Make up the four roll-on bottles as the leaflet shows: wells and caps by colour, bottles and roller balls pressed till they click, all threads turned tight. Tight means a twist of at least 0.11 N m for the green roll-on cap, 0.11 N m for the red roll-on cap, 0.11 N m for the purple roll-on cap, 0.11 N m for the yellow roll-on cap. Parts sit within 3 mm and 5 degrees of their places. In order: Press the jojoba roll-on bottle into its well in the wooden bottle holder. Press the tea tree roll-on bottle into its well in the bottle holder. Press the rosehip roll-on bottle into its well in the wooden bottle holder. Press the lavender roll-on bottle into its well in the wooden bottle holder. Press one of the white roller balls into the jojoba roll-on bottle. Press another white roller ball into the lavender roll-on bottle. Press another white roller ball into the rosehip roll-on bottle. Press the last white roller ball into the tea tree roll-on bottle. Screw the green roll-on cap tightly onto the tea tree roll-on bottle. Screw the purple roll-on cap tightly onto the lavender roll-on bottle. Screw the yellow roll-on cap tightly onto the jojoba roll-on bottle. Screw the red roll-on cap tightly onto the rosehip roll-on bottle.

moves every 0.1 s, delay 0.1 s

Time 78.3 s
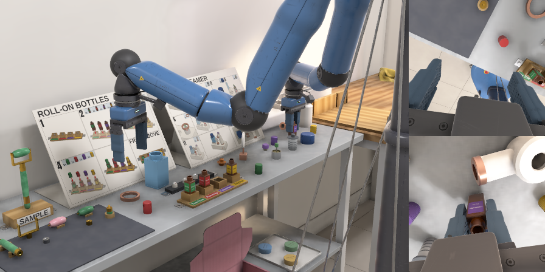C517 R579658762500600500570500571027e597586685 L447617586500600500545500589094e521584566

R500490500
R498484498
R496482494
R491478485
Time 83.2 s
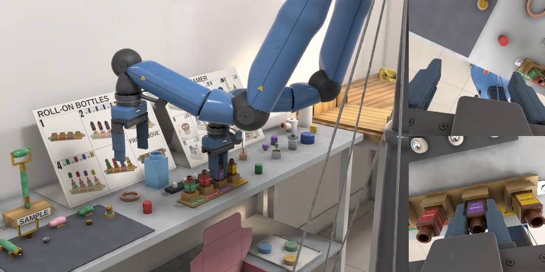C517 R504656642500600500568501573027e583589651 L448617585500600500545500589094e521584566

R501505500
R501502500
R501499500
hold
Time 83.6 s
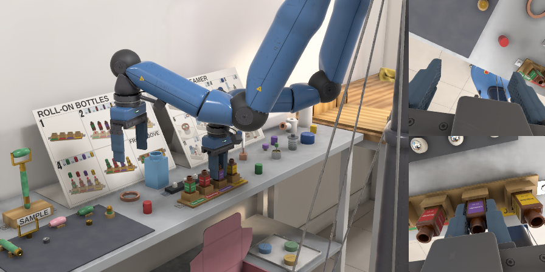C517 R504656642500600500568501573027e584589651 L447617585500600500545500589094e521584566

hold
hold
R500499500500500499511
hold
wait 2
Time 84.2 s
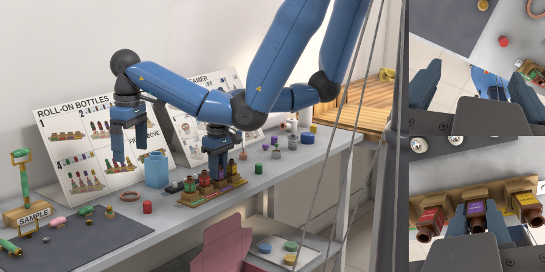C517 R504656642500600500568500573027e584589651 L447617585500600500545500589094e521584566

hold
hold
R501496500
R500490500
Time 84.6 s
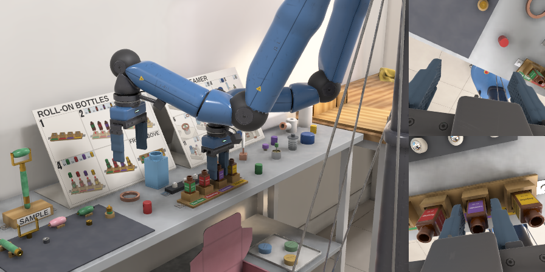C517 R505656642500600500568500573038e583589651 L447617585500600500545500589094e521584566

R500483500500499500500
R500477500500498500500
R499476504500492500500
R496480509500483500500
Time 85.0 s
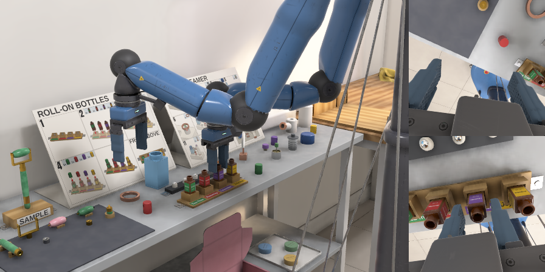C517 R504648642500600500566500575038e584589651 L447617585500600500545500589094e521584566

R492487517500474500500
R487494527500466500500
R485504533500461500500
R485516534500459500500
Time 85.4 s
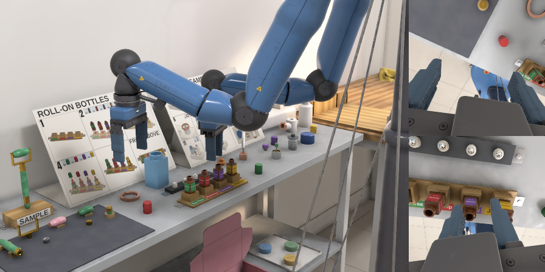C517 R500643652500600499528500596038e579588653 L447617585500600500545500589094e521584566

R487524529501463500500
R491527521501471501500
R495524512500482501500
R498517505500492500500
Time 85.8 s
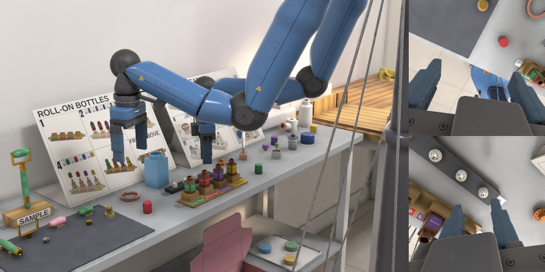C517 R495654663500600500479500598038e574586656 L447617586500600500545500589094e521584566

R499509501501497500500
R500503500
hold
hold
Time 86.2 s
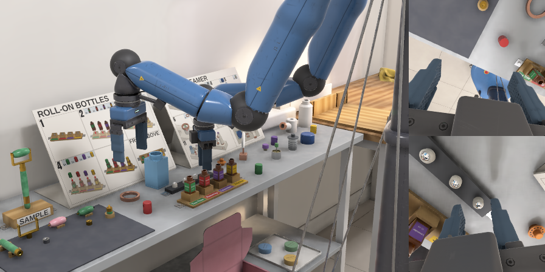C517 R495657664500600500475500597038e573586656 L447617585500600500545500589094e521584566

R500501500
R500504500
R500505501
R499505501
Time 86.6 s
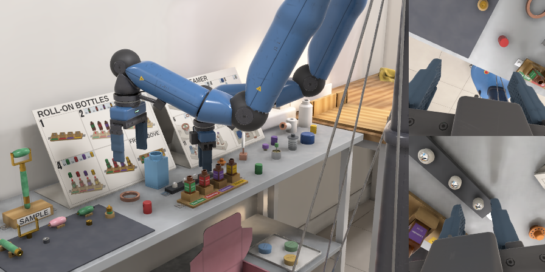C517 R495659664500600500475500597038e573586656 L447617585500600500545500589094e521584566

R499505500
R500505500
R500505501
R500505501
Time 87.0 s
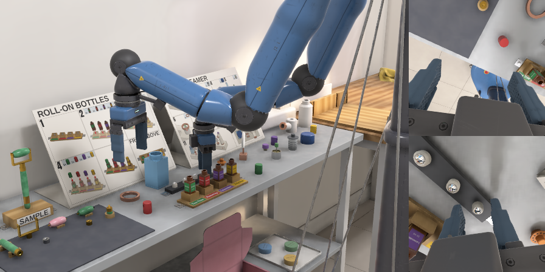C517 R494661664500600500475500597038e572585656 L447617585500600500545500589094e521584566

R500505500
R500505500
hold
hold
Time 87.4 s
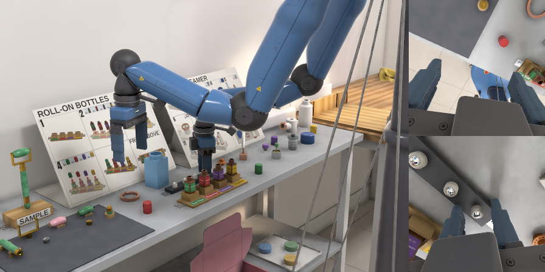C517 R494663664500600500475500597038e572585657 L447617585500600500545500589094e521584566

R500500500500500500462
hold
hold
hold
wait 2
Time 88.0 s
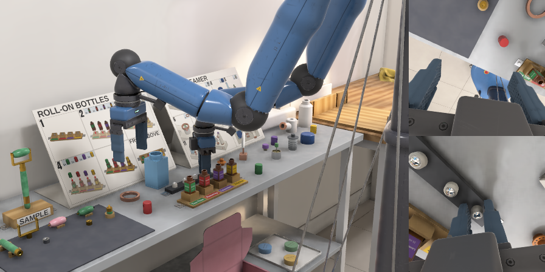C517 R494663664500600500475500597015e571585657 L447617585500600500545500589094e521584566

hold
R500495500
R500487500
R504473498
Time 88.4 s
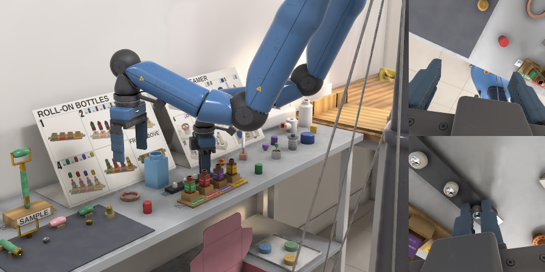C517 R494661664500600500475500597014e572585656 L447617585500600500545500589094e521584566

R509459495
R518453490500499500500
R526454486500498500500
R530465485499498499500
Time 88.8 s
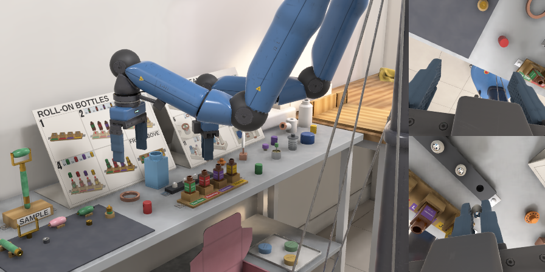C517 R500644661499600500474499597014e581588655 L447617585500600500545500589094e521584566

R530479485499498499500
R527495486500498499500
R524509488
R517514492500499500500
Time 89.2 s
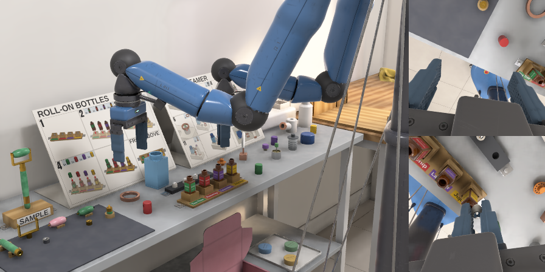C517 R512637655500600500471500596014e592591653 L447617585500600500545500589094e521584566

R508514497
R502509499
hold
hold
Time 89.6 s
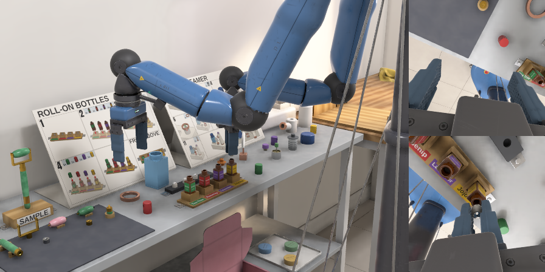C517 R515642653500600500471500596014e595591653 L447617585500600500545500589094e521584566

R500502500
R501504500
R501505500
R500506500
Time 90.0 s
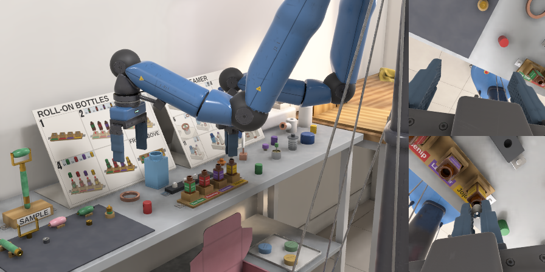C517 R515643653500600500471500596014e595591653 L447617585500600500545500589094e521584566

R500507500
R500507500
R500507499
R500507499
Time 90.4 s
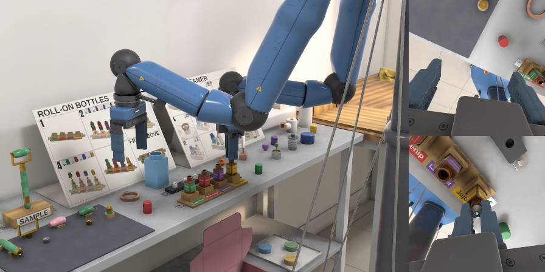C517 R515646653500600500471500596014e595591653 L447617585500600500545500589094e521584566

R501509500
R500511500
hold
hold
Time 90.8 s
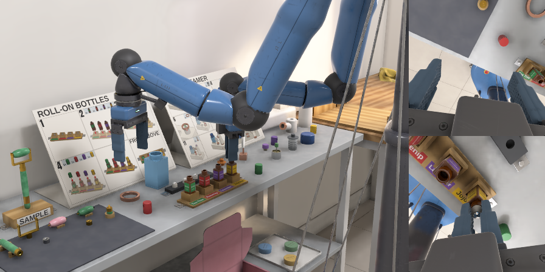C517 R515646653499600500471499596014e595591653 L448617585500600500545500589094e521583566

R501508500
R501505500
R501502500
R501500500
